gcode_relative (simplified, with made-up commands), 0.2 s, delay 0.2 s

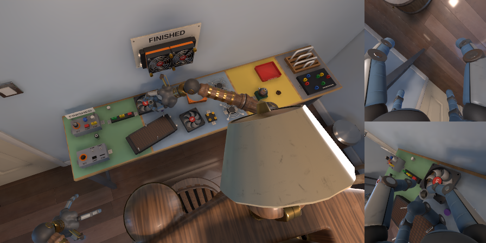R 671 178 946, 17 74 -65, -14 -63 -76, 0, tips 0 -45 179, 20 0 179, 0 -26 113, -20 0 178. L 168 680 733, 18 -17 -97, -98 -6 -17, 195, tips 0 110 179, 110 0 179, 0 -110 179, -110 0 179. Base. Camera 75 211 2048, 37 -15 -92, -23 -97 7

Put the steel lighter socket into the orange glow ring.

T1 G91 G1 X-24.9 Y38.1 Z7.9
